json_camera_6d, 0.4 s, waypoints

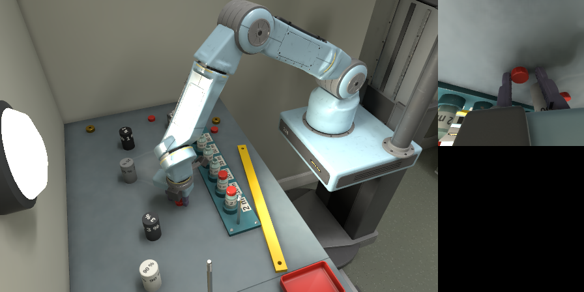R -98 154 925, 3 70 71, -91 -28 31, 38. Camera 736, 0 -76 -65
{"arm": {"position": [-0.098, 0.154, 0.925], "rotation": [-0.414, 0.654, -0.633, -0.910, -0.275, 0.311], "gripper": 0.038}}

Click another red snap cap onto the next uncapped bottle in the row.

{"arm": {"position": [-0.098, 0.154, 0.925], "rotation": [-0.414, 0.654, -0.633, -0.910, -0.275, 0.311], "gripper": 0.019}}
